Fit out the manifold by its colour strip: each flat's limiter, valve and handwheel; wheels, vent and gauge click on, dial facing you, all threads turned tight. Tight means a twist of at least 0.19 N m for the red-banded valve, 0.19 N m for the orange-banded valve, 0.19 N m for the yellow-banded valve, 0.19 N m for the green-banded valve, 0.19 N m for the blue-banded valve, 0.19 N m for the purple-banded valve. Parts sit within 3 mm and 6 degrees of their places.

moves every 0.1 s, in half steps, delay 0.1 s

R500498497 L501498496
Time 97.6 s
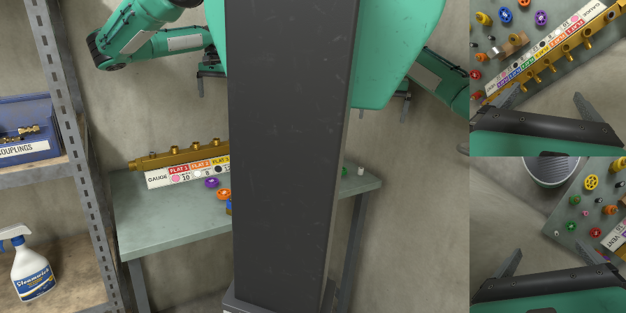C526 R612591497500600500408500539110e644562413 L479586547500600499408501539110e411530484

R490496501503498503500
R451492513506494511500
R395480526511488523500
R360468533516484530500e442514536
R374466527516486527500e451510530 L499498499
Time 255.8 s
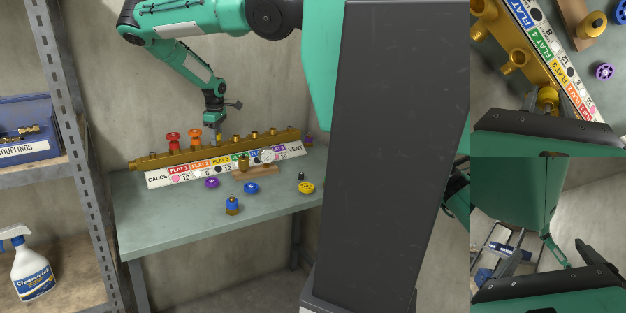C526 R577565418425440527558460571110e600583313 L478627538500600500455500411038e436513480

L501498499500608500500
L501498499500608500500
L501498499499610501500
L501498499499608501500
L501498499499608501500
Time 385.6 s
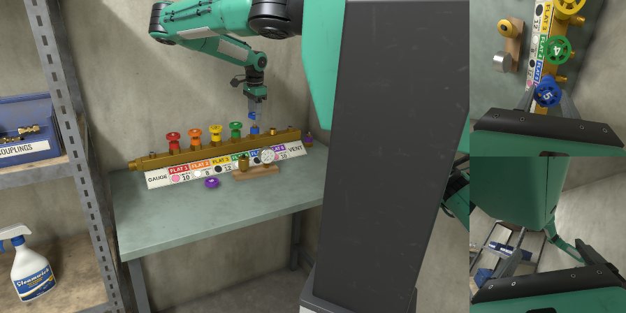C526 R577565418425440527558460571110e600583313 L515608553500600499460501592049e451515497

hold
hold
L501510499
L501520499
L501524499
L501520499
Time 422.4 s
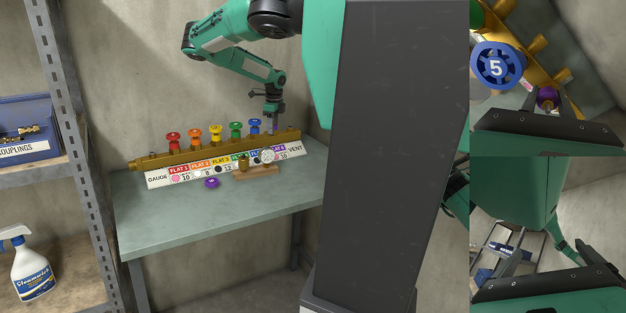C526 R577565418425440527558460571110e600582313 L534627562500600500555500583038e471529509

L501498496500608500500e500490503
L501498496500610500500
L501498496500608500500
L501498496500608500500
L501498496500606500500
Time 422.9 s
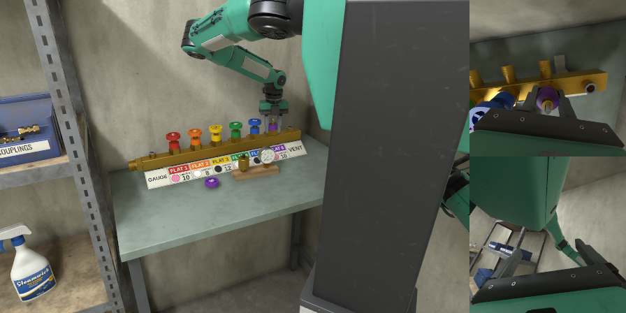C526 R577565418425440527558460571110e600583313 L534627562500600500600500498038e471527509

L501496496500572500500
L501496496500528500500
L501496496500506500500
hold
L501496496500500500514
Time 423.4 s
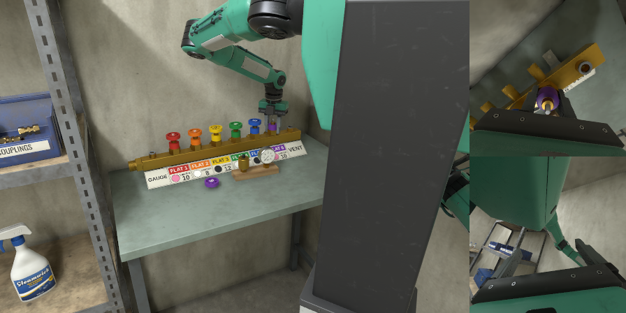C526 R577565418425440527558460571110e600583313 L535627562500600500590500457038e471527509

hold
hold
hold
L500498500500496500500
L500498500500466500500e503494503
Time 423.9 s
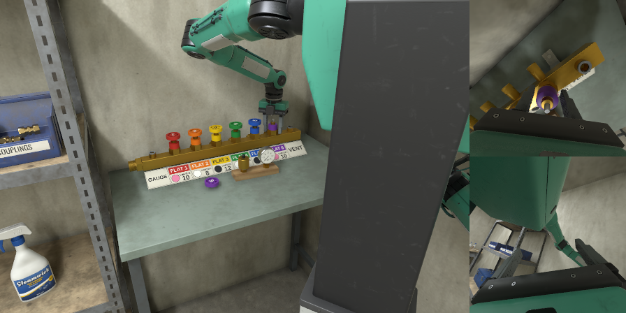C526 R577565418425440527558460571110e600583313 L535627561500600500590500457052e471527509

L500498497500426500500
L500496497500402500500
L500498494500398500500
L500498497500398500500
L501498499500400500500e503502500
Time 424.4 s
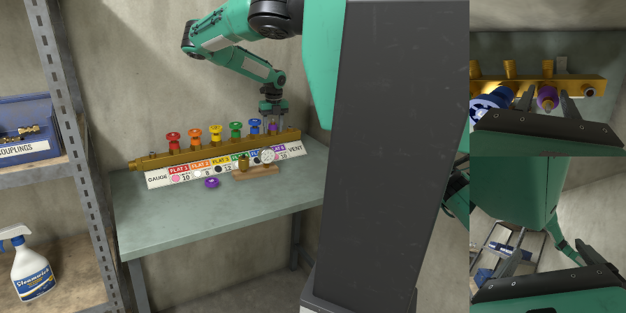C526 R577565418425440527558460571110e600583313 L534627561500600499596500530052e471528509

L501498499500398500500
L501498499500398500500
L500498497500398500500
L500496497501398501500e500502500
L501496496500400500500
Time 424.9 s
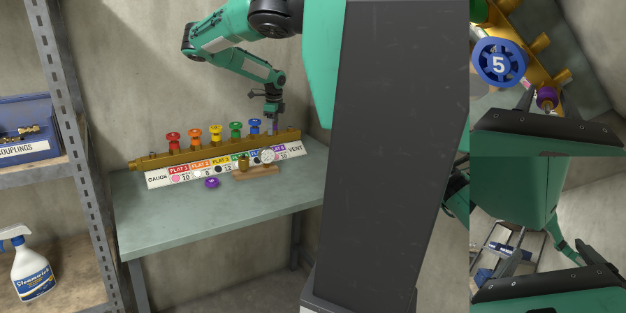C526 R577565418425440527558460571110e600582313 L535627562500600500531500595052e471529508

L503496497500400500500
L500498497500398500500
L500498497500398500500e501506499
L500498497500398500500
L501496499500398500500
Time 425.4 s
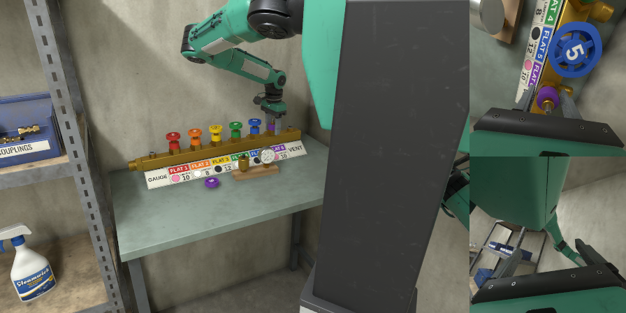C526 R577565418425440527558460571110e600582313 L535627562500600500441500581052e471530508

L500498497500398500500e500502500
L500498497500398500500
L501496499500398500500
L500498497500398500500
L500496497500398500500
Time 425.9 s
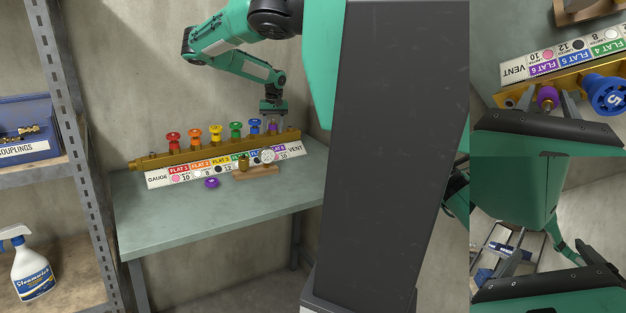C526 R577565418425440527558460571110e600583313 L535627562500600499400500508052e470532507

L501498496500400500500e501502499
L503498497501432499500
L501496499503472500500
hold
hold
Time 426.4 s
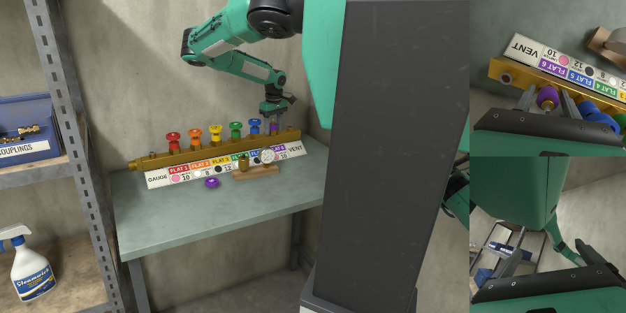C526 R577565418425440527558460571110e600582313 L535627562500600500418500443052e470533506

L500498497500502500476
hold
L500498497500500500500
hold
L500498497500502500500
L500498497500534500500
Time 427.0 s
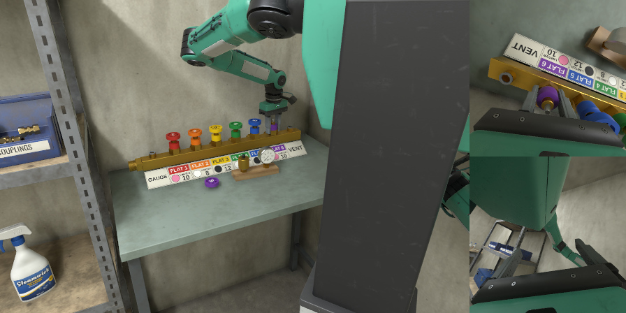C526 R577565418425440527558460571110e600582313 L535627562500600500418500443038e470532506

L500498497500574500500
L500498497500598500500
L500498497499602501500e504490507
L500498497499602501500
L500498497499602501500
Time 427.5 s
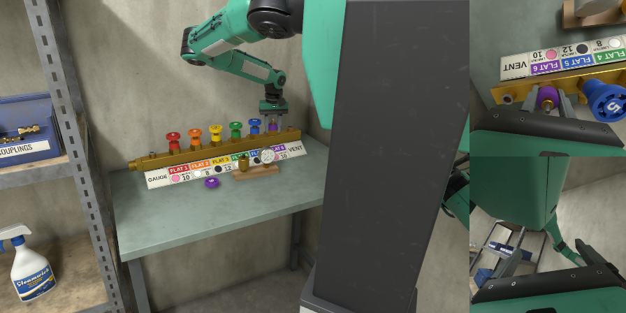C526 R577565418425440527558460571110e600582313 L535627562500600500400500505038e470531507

L500498497500602500500
L500498497501602501500
L500498497501602501500
L500498497501604501500e506492506
L500498497501604501500
